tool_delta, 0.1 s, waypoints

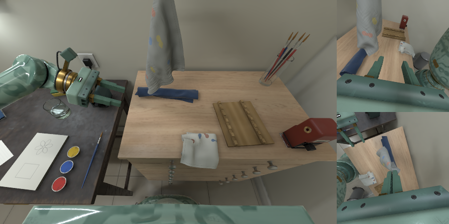R -16 54 354, -1 96 27, 15 -27 95, 2. L -158 299 273, 91 42 0, 0 1 -100, 49. Base. Head 0 55. Camera 1282, 0 82 57, 100 0 0

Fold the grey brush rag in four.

R490450488511499485501 L500500500500500499500 B500500500 E500499
